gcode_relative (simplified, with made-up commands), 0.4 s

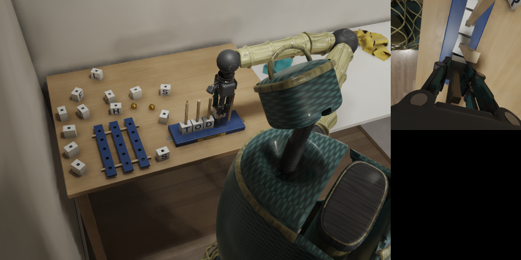R 451 -339 128, 0 1 -100, 85 -53 0, 31. Base. Camera -58 623 1178, 36 -56 -75, -80 -60 6

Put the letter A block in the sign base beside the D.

G91 G1 X0.4 Y0.1 Z-15.4 A0.1 B0.2 C-0.1 S54.4
